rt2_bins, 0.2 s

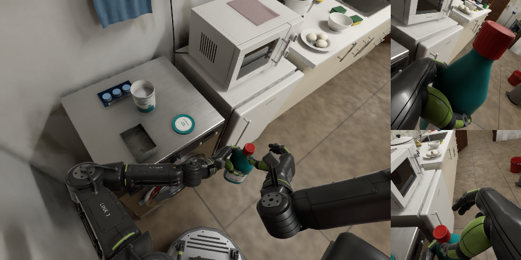R 378 -11 294, 63 33 -70, 51 -86 5, 61, tips 15 9 124, 23 85 125, 6 85 125, -10 40 66, -21 39 60. L 412 -2 121, -4 -87 -49, -100 4 1, 62, tips 14 -8 125, 20 -84 125, 3 -86 125, -13 -86 121, -28 -103 103. Camera 111 189 812, 51 0 -86, 13 -99 8

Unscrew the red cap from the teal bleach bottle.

0 129 126 121 140 121 112 90 128 128 128 128 128 128 128 128 128 128 128 128 128 128 128 127 126 126 128 128 128 129 128 128 128 128 128 128 128 128 128 128 128 128 128 128 128
